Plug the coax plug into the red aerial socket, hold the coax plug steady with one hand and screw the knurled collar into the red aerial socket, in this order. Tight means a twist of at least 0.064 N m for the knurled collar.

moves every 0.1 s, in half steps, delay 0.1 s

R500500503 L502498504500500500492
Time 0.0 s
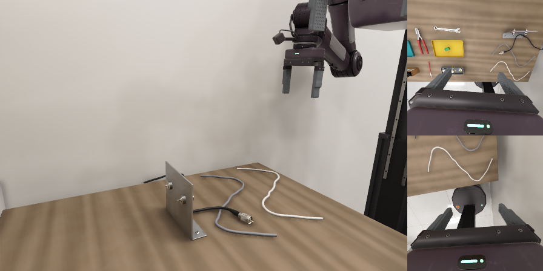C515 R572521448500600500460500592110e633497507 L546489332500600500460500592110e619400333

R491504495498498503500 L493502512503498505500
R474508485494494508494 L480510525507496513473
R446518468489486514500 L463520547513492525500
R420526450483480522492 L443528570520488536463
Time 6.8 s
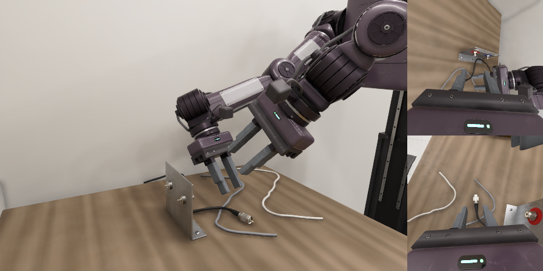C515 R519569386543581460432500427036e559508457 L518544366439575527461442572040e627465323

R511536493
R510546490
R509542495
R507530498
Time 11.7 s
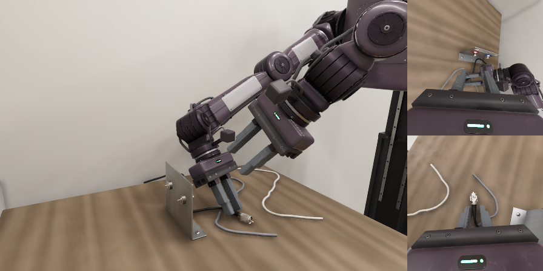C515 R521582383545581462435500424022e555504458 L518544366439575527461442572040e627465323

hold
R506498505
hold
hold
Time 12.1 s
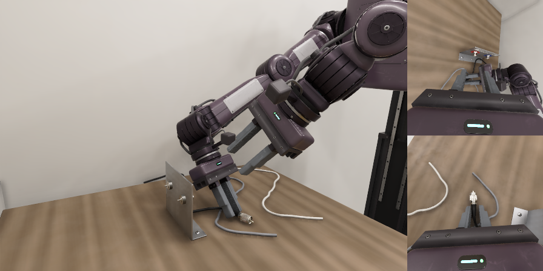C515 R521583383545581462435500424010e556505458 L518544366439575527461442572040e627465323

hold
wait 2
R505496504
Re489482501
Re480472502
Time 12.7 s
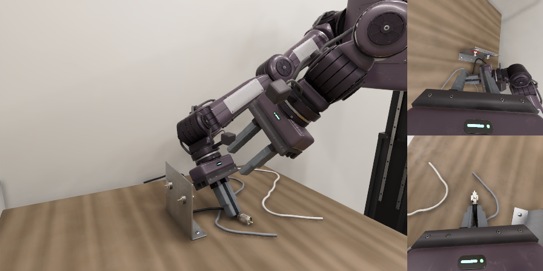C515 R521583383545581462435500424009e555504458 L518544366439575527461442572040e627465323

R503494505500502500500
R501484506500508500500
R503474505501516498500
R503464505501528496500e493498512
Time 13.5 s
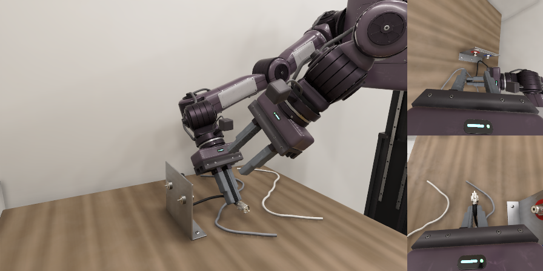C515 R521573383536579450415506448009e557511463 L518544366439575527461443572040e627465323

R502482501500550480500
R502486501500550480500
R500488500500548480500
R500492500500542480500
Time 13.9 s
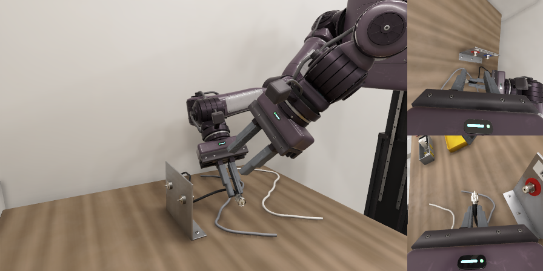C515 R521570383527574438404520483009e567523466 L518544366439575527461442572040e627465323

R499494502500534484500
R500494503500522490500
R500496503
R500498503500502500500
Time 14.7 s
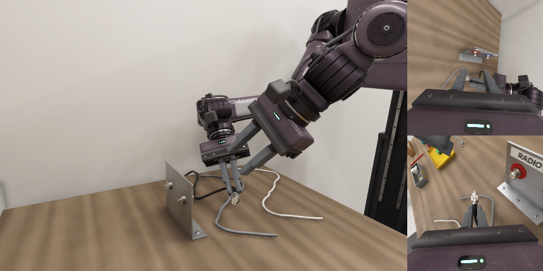C515 R520569383520572433405530504009e572527466 L518544366439575527461442572040e627465323

R502494501497524488500 L493504505495500496500
R499494502496534482500 L489508507492502494500
R496494502494540475500e528520507 L485512509491502493500
R499494502491542473500e522520517 L484514510489500491500
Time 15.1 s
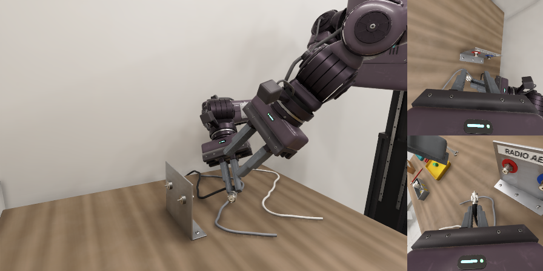C515 R520568382513568427414543525009e578531466 L515546367442578524459448575040e622464326

R497492500489540471500e522520524 L484514510487500490500
R497492500485538470500e521518519 L484514510489502491500
R498494499481536470500e523518516 L483514509489502491500
R498494499479534468500e521514519 L484514508489500491500
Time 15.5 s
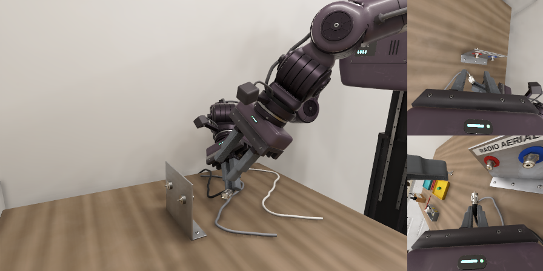C515 R519567382504557418436565542009e584535471 L511550368448584517457457579040e613463331

R496494499476532469500e517512521 L485514509489500491500
R496496499472530468500e516510515 L485514509487502490500
R495494496468526470500e514508511 L485514509487502490500
R491494495466524469500e509506505 L484512510489502491500
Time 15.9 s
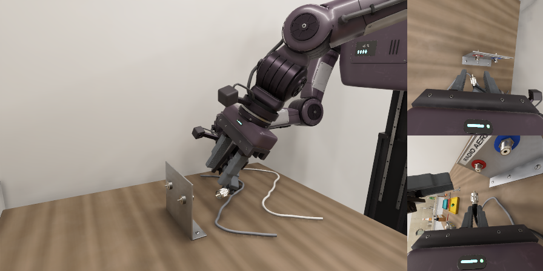C515 R518566381496539408464585538009e589538475 L507553370454588510455467583040e604462338

R487494495466522469500e502504504 L485514509489500491500
R485494490467520471500e495498503 L485512506489500491500
R483496492468518475500e488496503 L487510507491502493500
R484496495478512483500e480494500 L491508505494502495500
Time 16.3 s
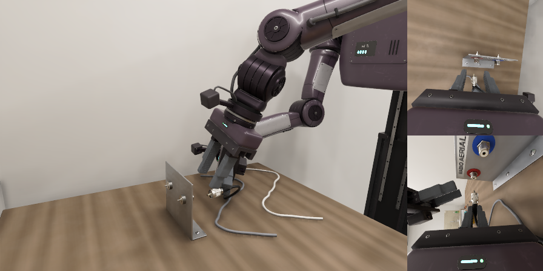C515 R514566379488517402489598518009e589538475 L504556371460592504454477586040e597463346

R488496496487504490500 L496504505495500496500
R495496496
L502498501
hold
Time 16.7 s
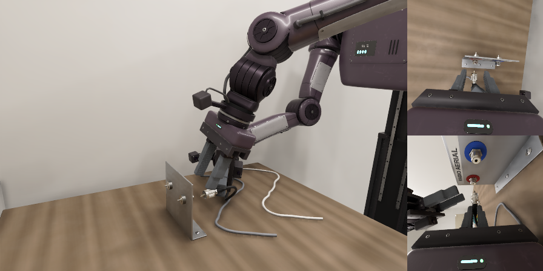C515 R512565378487512402493599513009e587538475 L503557372462592502454479586040e595463348

R502498501
hold
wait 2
R501498498
R501500498 L503498500
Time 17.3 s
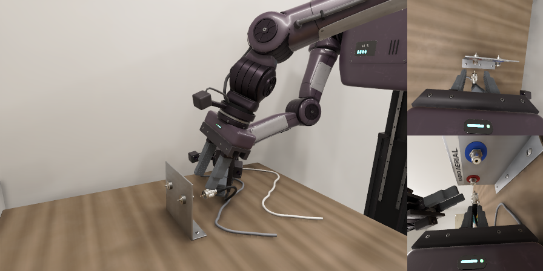C515 R512566378487512402493599513009e587537475 L503557372462592502454479586040e595463348

R501500498
hold
hold
L504500498508500503500
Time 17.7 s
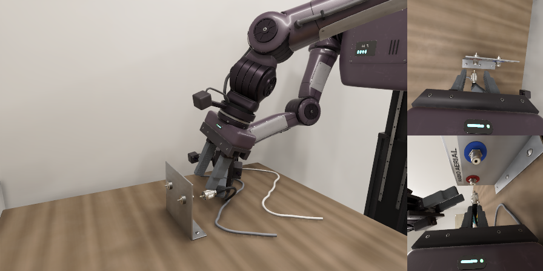C515 R511566378487512402493599513009e586537475 L503557372462592502454479586040e595463348

R502498501 L505500497518500509500
R500498497 L508504493530500516500
R498498496 L510506490538500522500
L509504489543500526500e562542444
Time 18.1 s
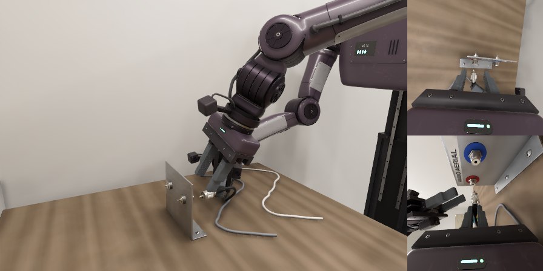C515 R511566377487512402493599513009e586537475 L503558371454587517456461581040e604469337

R498496499 L507504491544500524500
R497496500 L508506493544500524500
R496496499 L506508492546500526500
L506510492546500526500
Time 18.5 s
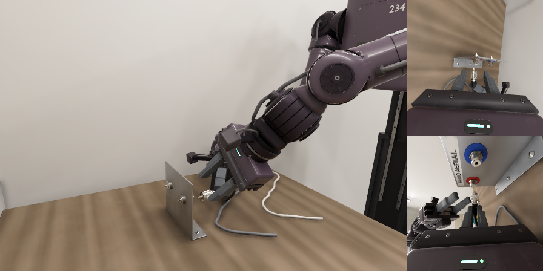C515 R510566377487512402493599513009e585537474 L505560368440567543466430562040e617480329

R498498499 L505510494543500526500
L505512497543500526500
R500498503 L505510497542500525500
R500498503 L506508499534500519500
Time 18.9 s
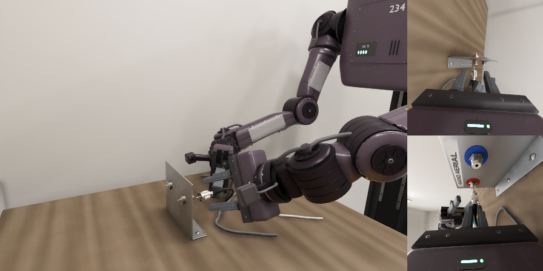C515 R510566376487512402493599513009e584536474 L506562366430538561481408535040e623496331

L503506502523500513500
hold
L502500504503500502500
hold
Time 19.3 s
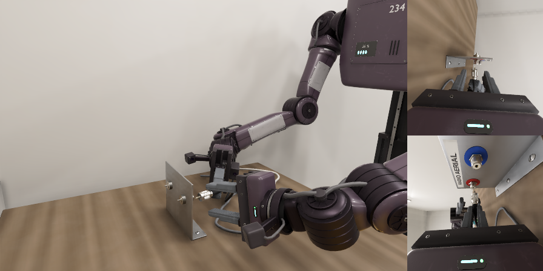C515 R509566376487512402493599513009e584536474 L506563366428523565489403522040e623503333

hold
hold
hold
L499496504
hold
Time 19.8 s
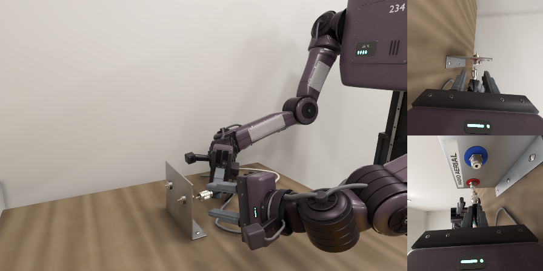C515 R509566376487512402493599513009e584536474 L506564366428523565489403521040e623503334

hold
L502498504
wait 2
R500496503
R498496503
R495496503
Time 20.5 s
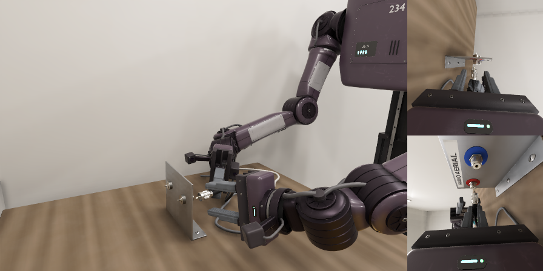C515 R509566376487512402493599513009e583536474 L506563366428523565489403521040e623503334

R494498501
R494498498
R494498498
R494498498
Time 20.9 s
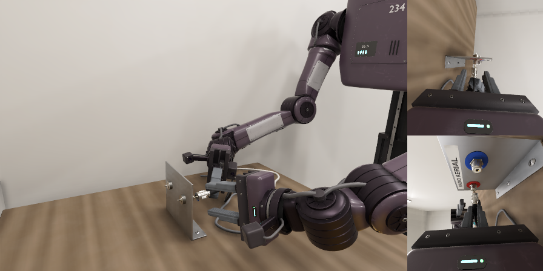C515 R508566376487512402493599513009e581535474 L506563366428523565489403521040e623503334

R492498497 L502498501
R488498496
R484498495
R479496494500504500500
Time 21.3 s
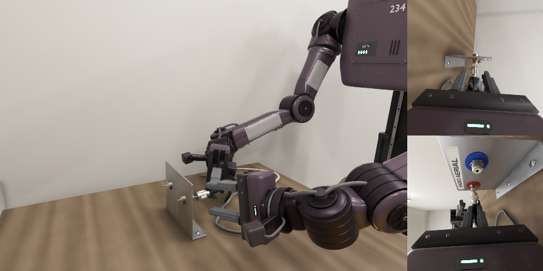C515 R508566376489512401493599512009e579534474 L506563366428523565489403521040e623503334

R476496492 L497500500500500500497
R482498494 L493502505504500501500
R481496495 L489502511509500505500
L482506516514500508500
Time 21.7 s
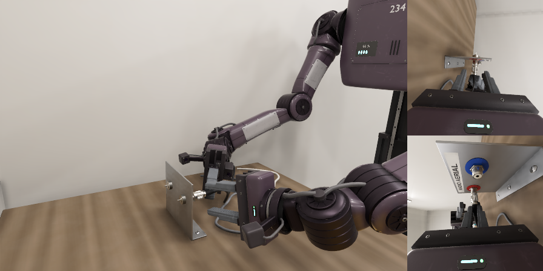C515 R506566375488512401494599513009e577533473 L505564367427521566490402519040e621505336

R484496500 L477506520515500510492
R487496497 L477508520512500507500
R488496496 L478506518509498505500
R491496495 L481502518506498502500
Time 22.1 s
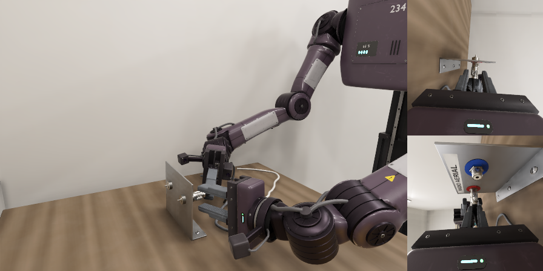C515 R506566375488512401494599513009e577533473 L500565370427510567495401509030e616512345

R494496498 L485502516503500502500
R496496499 L490500510502500501500
R499496502 L494498508
hold
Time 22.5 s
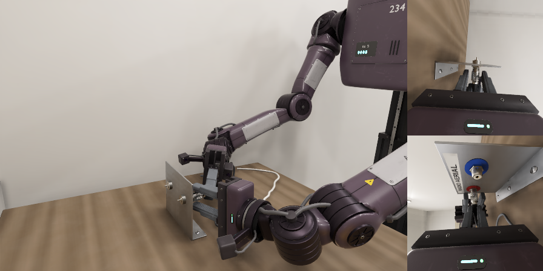C515 R506566375488512401493599513009e578534473 L497566373426507567496400506030e613513349

hold
hold
hold
L503498502
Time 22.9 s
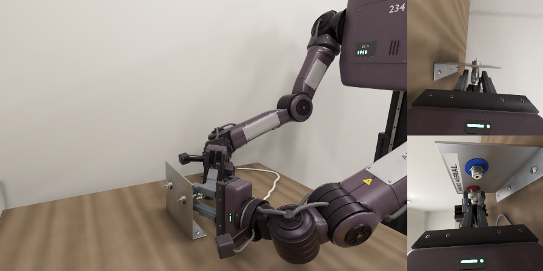C515 R506566375487512402494599513009e579534473 L497566373426507567496400507030e613513348

R499496502
L504498501
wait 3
R496494502
R492494501
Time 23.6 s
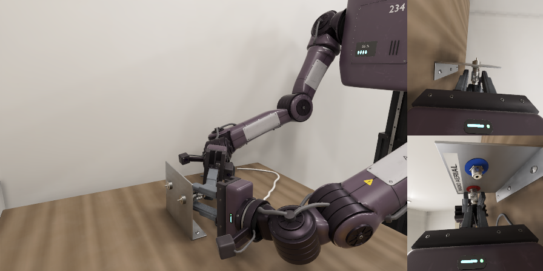C515 R506566375487512402494599513009e579534473 L497566373426507567496400507030e613513348

R489494501
R484492500
R483492502 L500498503
hold
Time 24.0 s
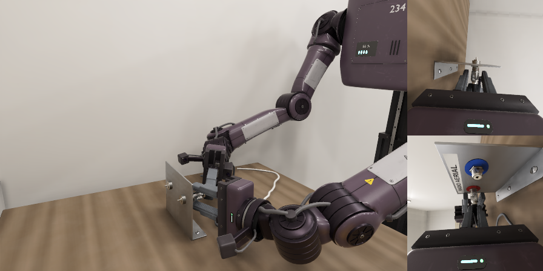C515 R506566375489512401494599513009e577533473 L497565373426507567496400507030e613513348

R483494499
R484494498
R485494496
R487494495
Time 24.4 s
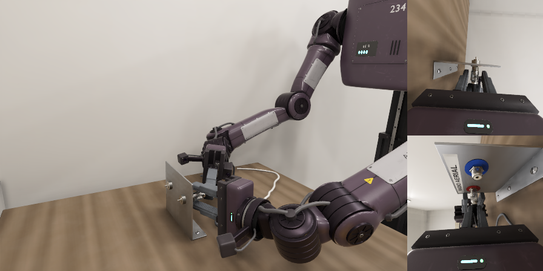C515 R506566375489512401494599513009e576533473 L497565374426507567496400507030e613513349

R491494495
R494494498
R497494500
R499494502
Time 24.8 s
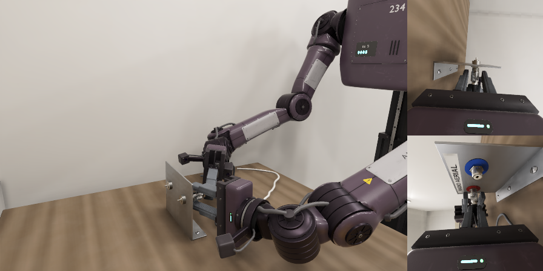C515 R506566375488512402494599513009e578534473 L497566373426507567496400507030e613513348

hold
hold
L503498502502500501492
hold
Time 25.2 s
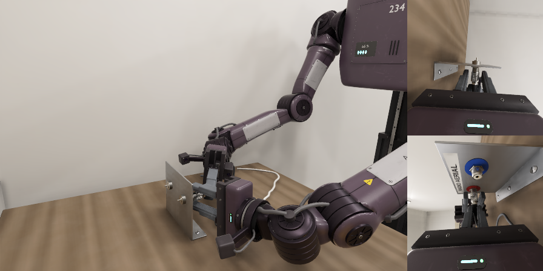C515 R506566375487512402494599513009e579534473 L497566373426507567497400506030e613513348

R499494502
hold
L503496502498500499492
hold
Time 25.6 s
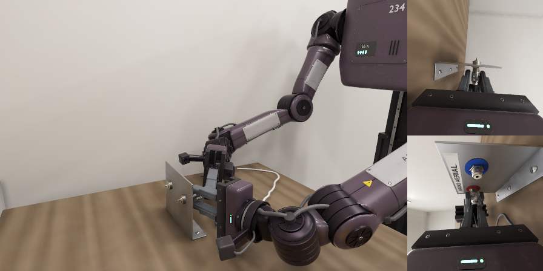C515 R506566375487512402494599513009e579534473 L497566373426507567496400506017e614513348

L503498502500500500492
hold
L502498501497500500500
R499496502 L499498502487500495500
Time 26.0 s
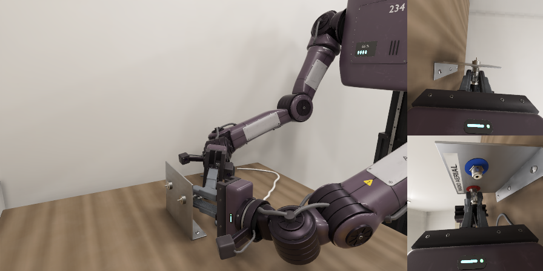C515 R506566375487512402494599513009e579534473 L497566373426507567497400507017e613513348

R499498502 L497500500475500486500
L497500500462500478500
L497502500451500472500
R500498503 L500502503445500470500
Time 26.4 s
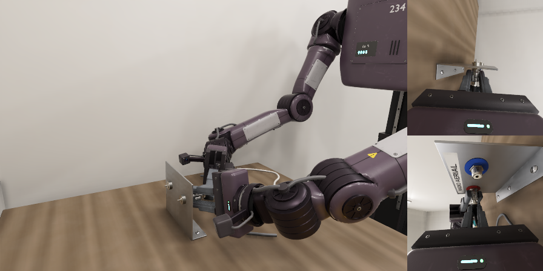C515 R506566375487512402493599513009e579534473 L496566373430536561482408534017e613500338

L502502501445500470500
L502502501445500470500
L502502501445500470500
L502500501445500470500
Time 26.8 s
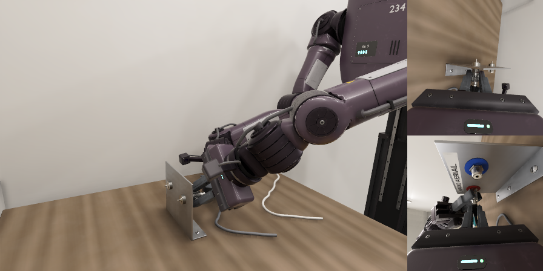C515 R506566375487512402493599513009e579534473 L497567372443573537463437568017e605483338

L503500500445502470500e430444564
L503500500447502471500
L501498498447500471500
L501498498445500470500
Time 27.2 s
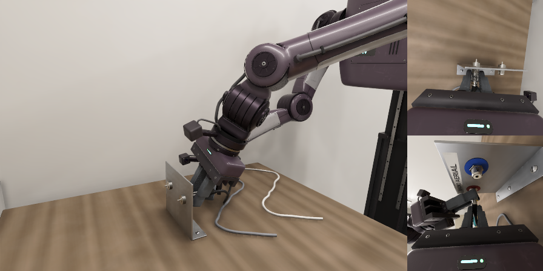C515 R506566375487512402494599513009e579534473 L497568371463593501453480586017e591473355

L501498498447500471500
L501496498456500478500
L500496500470502487511e478556625
Re491496498 L500494503485502493500e493546586
